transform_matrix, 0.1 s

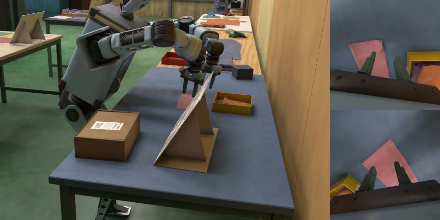R 457 -85 80, -14 6 -99, -91 38 15, 45. L 531 98 78, -16 0 -99, 91 -38 -15, 45. Base. Camera 646 -1947 662, -15 93 -34, 98 18 3
right matrix: -0.388 -0.911 -0.137 0.457 -0.921 0.384 0.058 -0.085 0.000 0.149 -0.989 0.080; gripper: 0.045
left matrix: 0.373 0.914 -0.157 0.531 0.926 -0.378 -0.001 0.098 -0.061 -0.145 -0.988 0.078; gripper: 0.045
base: 0.000 0.000 0.000

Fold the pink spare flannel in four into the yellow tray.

right matrix: -0.455 -0.885 -0.098 0.447 -0.891 0.452 0.049 -0.080 0.001 0.110 -0.994 0.080; gripper: 0.048
left matrix: 0.454 0.884 -0.112 0.533 0.891 -0.452 0.042 0.091 -0.014 -0.119 -0.993 0.079; gripper: 0.047
